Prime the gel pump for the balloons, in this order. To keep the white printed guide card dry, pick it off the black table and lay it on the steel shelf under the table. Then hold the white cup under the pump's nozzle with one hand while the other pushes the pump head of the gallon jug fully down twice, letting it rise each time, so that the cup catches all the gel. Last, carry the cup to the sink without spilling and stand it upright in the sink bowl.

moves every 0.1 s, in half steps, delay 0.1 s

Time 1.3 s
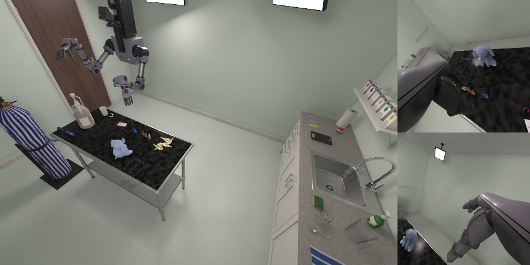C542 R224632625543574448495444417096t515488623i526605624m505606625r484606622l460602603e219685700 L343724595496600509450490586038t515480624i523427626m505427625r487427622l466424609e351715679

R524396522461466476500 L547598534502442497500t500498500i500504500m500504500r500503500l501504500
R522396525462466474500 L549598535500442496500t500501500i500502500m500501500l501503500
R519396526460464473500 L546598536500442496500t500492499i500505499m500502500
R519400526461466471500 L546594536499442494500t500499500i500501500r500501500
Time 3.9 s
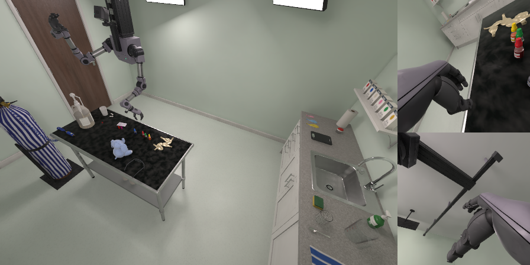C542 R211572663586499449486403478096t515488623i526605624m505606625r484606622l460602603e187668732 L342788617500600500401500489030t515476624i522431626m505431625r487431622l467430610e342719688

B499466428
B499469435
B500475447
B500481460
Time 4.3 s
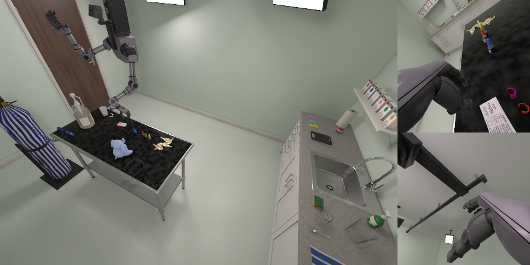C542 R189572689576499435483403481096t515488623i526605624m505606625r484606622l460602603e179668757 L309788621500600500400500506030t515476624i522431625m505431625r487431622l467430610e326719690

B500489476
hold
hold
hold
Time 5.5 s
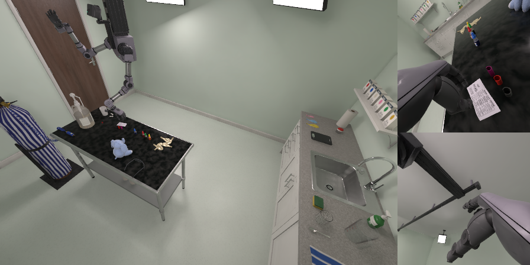C542 R182572701571499430481403483096t515488623i526605624m505606625r484606622l460602603e176668769 L298799619501600500401501514030t515476624i522431626m505431625r487431622l467430610e312716683

L504544493
L501534498
L500524500
L500516500
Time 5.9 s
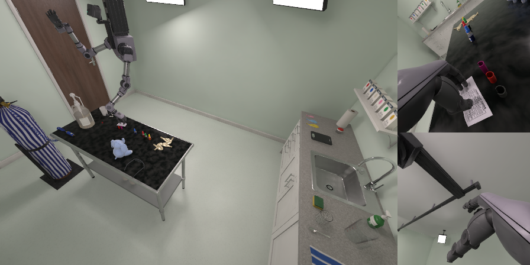C542 R182572701571499430481403483096t515488623i526605624m505606625r484606622l460602603e176668769 L299807617500600500401500514030t515476624i522431626m505431625r487431622l467430610e308715680

hold
L501510503
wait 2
Lt502499500i500501500m500502500r500502500l500502500
Lt502496500i500505500m500505500r500505500l501505500
hold
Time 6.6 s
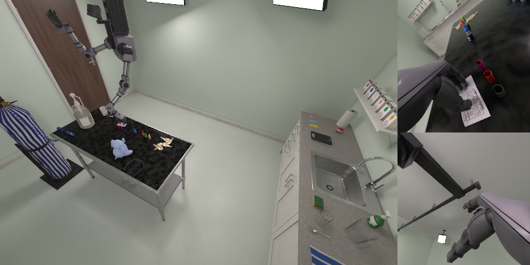C542 R182572701571499430481403483096t515488623i526605624m505606625r484606622l460602603e176668769 L299808617500600499401500514029t513476624i522431625m505431625r487432622l467430610e307714679

Lm500505500r500505500l501505500
Lt502495500i499505500m500505500r500505500l501505500
Lt502495500i499505500m500505500r500505500l501506500
Lt502495500i499506500m500505500r500505500l501506500
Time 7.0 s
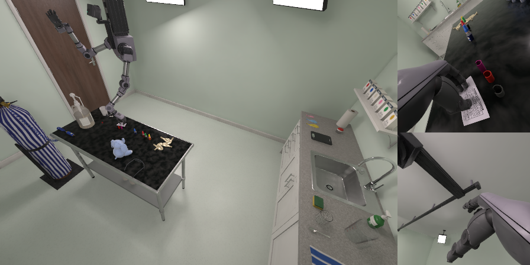C542 R182572701571499430481403483096t515488623i526605624m505606625r484606622l460602603e176668769 L298808616500600499401500514023t513475624i522436626m505437625r488438622l469437610e307714679

Lt502494500i499506500m500505500r500505500l501506500
Lt502493500i499507500m500505500r500505500l501506500
Lt502492500i499507500m500506500r500505500l501506500
Lt502491499i499508499m500506499r500505500l501506500
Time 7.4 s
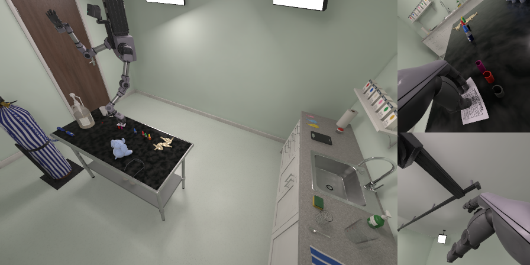C542 R182572701571499430481403483096t515488623i526605624m505606625r484606622l460602603e176668769 L298808616500600499401500514016t513472625i521441626m505443626r488444622l470444610e307714679

Lt501491500i499509499m500506500r500506500l501506500
Lt501491500i499508499m500506500r501506500
Lt501492499i499507498m500505500r500505500
Lt502490499m500505500
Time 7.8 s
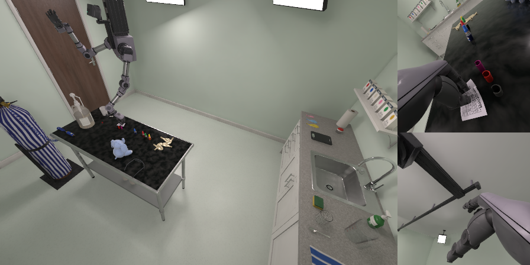C542 R181572701571499430481403483096t515488623i526605624m505606625r484606622l460602603e176668769 L298808616499600499401499514002t513467626i521449626m505450626r489451622l471451610e307714679

L508512510t502489499
hold
Lt502487498
Lt502485496i500503499m500503498
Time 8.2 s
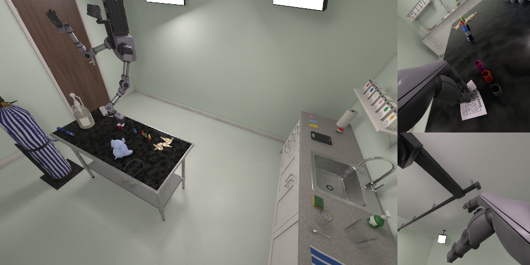C542 R182572701571499430481403483096t515488623i526605624m505606625r484606622l460602603e176668769 L297808616499600499401499514000t513465627i521451625m505452626r489453622l472451610e307714679

Lt503479493i499506498m500505497
L508510510t504473490i499510496m500506496
L509498508
L509482508
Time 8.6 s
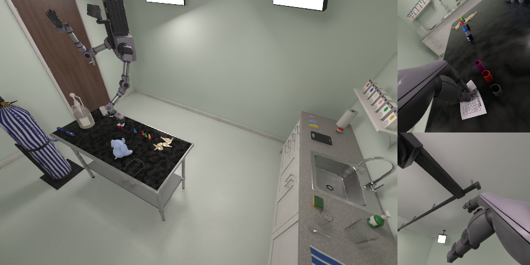C542 R182572701571499430481403483096t515488623i526605624m505606625r484606622l460602603e176668769 L298808617499600500401499514000t513463626i521451625m505452626r489453622l472451610e307715680

L506456506
L505440510500500500500
L522446540501502506500
L540462569504502509500
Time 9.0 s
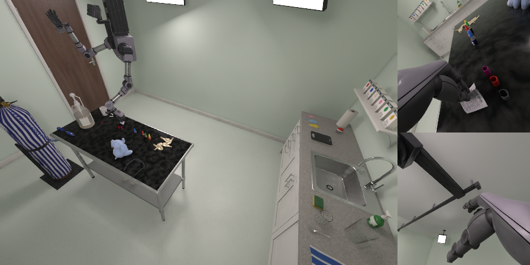C542 R182572701571499430481403483096t515488623i526605624m505606625r484606622l460602603e176668769 L300798620498600500401498514000t513463626i521451625m505451626r489453622l472451610e317718687

L553478589506504513500
L556486596507504516500
L560494601507504516500
L558498600506504518500
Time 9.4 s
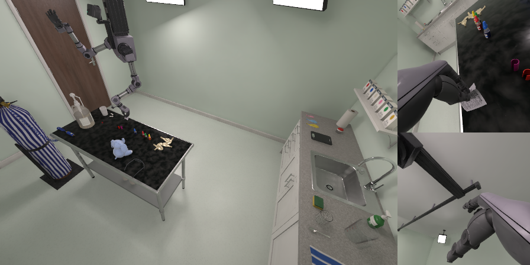C542 R182572701571499430481403482096t515488623i526605624m505606625r484606622l460602603e176668769 L311794639489599503402488517000t513462626i521451625m505451626r489453622l472451610e338718704

L556502600507504519500
L556508596507504519500
L555522593508504521500
L556540589509504524500
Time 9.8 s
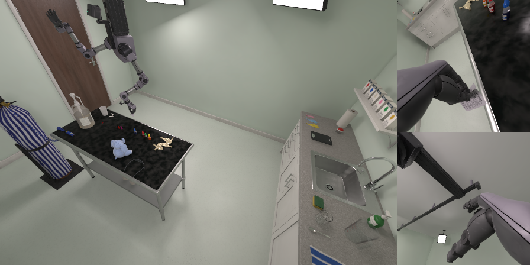C542 R182572701571499430481403482096t515488623i526605624m505606625r484606622l460602603e176668769 L322796659475597509405474519000t513462626i521451625m505451626r489453622l472451610e356712720

L549562573511506523500
L542582557511506523500
L533596542511506523500
L528604534511506523500
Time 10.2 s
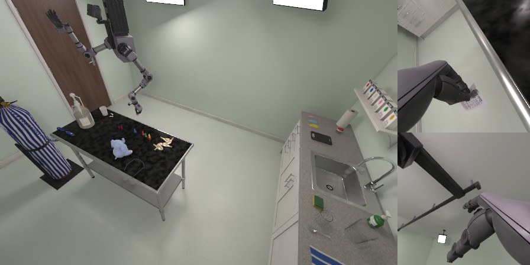C542 R182572701571499430481403482096t515488623i526605624m505606625r484606622l460602603e176668769 L330811672460590517412457520000t513462626i521450625m505451626r489453622l472451610e363707723

L525606527508506521500
L523606524505504519500
L520602524503504518500
L515592521499504513500
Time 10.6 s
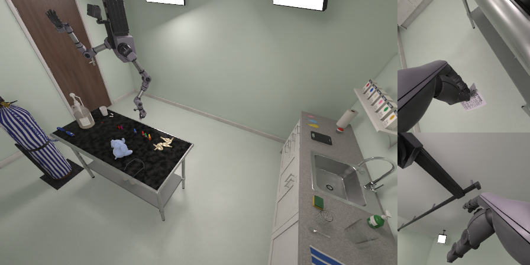C542 R182572701571499430481403483096t515488623i526605624m505606625r484606622l460602603e176668769 L334833677448582523420444520000t513462626i521450625m505451626r489453622l472451610e356712716

L514582523497506508500
L510566522496504502500
L507546519496504500500
L506528513
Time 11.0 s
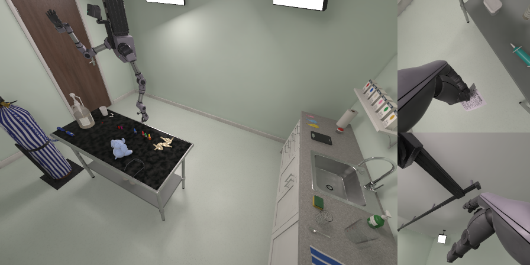C542 R182572701571499430481403483096t515488623i526605624m505606625r484606622l460602603e176668769 L336847682445580522423441524000t513462626i521450625m505451626r489453622l472451610e342717708

L505512508
L502504501498500499500
hold
hold
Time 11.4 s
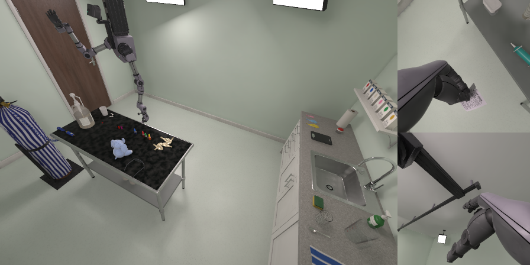C542 R182572701571499430481403483096t515488623i526605624m505606625r484606622l460602603e176668769 L337849683445581522423441525000t513462626i521450625m505451626r489453622l472451610e339718706

B499501500
B496503497
B489507490
B481511481
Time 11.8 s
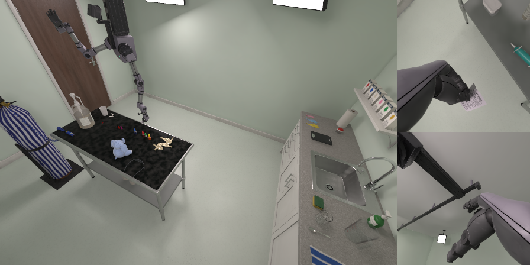C542 R182572702571499430481403483096t515488623i526605624m505606625r484606622l460602603e177668770 L337849682446581522423441526000t513462626i521450625m505451626r489453622l472451610e340718706

L503500502 B472517473
B464522466
B457527460
B452530455
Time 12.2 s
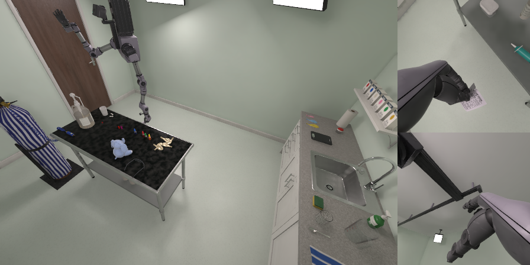C542 R195572715564499423479403484096t515488623i526605624m505606625r484606622l460602603e196668783 L347849681448581527426441533000t513462626i521450625m505451626r489453622l472451610e352718704

B447534449
B444536445
B441538443
B438540441
